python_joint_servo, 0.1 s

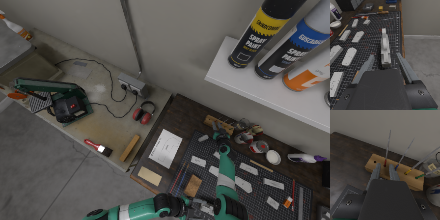R joints 16 17 52 30 -22 -37, 502 -294 910, 78 -3 -63, -3 -100 0, 24. L joints -70 -8 90 44 -37 -55, 40 -207 955, -14 -83 -54, -99 17 0, 62. Torso joints 623. Base. Camera 255 8 1674, 36 5 -93, 15 -99 0
right.servo_j([0.275, 0.291, 0.912, 0.530, -0.376, -0.653])
right.gripper.move(0.024)
left.servo_j([-1.223, -0.139, 1.563, 0.766, -0.642, -0.957])
left.gripper.move(0.062)
torso.move(0.623)
base.move(0.000, 0.000, 0.000)

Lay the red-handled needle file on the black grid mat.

right.servo_j([0.266, 0.340, 0.843, 0.506, -0.368, -0.631])
left.servo_j([-1.090, -0.288, 1.755, 0.877, -0.742, -1.098])
